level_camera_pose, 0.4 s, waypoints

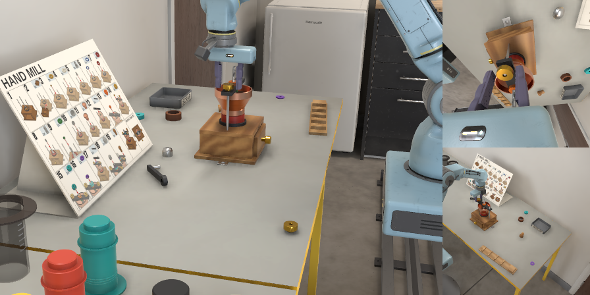R 5 364 1420, 0 100 0, -97 0 26, 37. Base. Camera 1312, 1 35 94, 100 -2 0
R501591605500600500403500526037 B500500500

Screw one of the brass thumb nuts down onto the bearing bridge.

R502591601500600500419500441037
